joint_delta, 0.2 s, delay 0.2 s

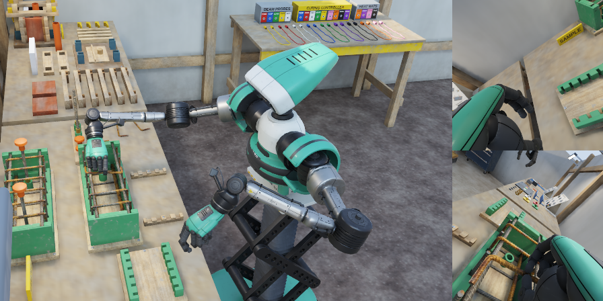R joints 70 33 -36 43 99 -93 -81, 604 -258 160, 1 26 -97, 12 96 26, 0, tips 18 36 107, 19 54 107, 6 43 66, -9 41 60, -20 37 56. L joints 88 82 -67 125 71 -78 47, 462 300 274, 0 0 -100, -100 -6 0, 41, tips 15 -19 125, 24 -74 125, 6 -74 126, -9 -40 65, -21 -39 60. Torso joints 267. Base. Camera 885 1249 1284, -38 -74 -55, -91 41 7

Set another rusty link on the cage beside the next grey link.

R523473486432491477487501t500507496i501495497m500500500r500500500l501500500 L500500500500500500500499t500500500i500500500r500500500l500500499
